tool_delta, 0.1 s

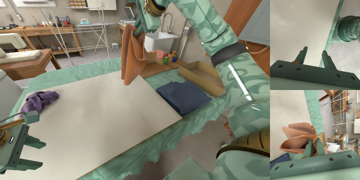R 5 79 481, -44 64 63, -31 -77 56, 13. L -306 348 81, 12 99 6, 47 -1 -88, 51. Base. Head -28 42. Camera 1299, 0 67 74, 100 0 0

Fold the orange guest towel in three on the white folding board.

R508503510500500500494 L500500500 B500500500 E501500
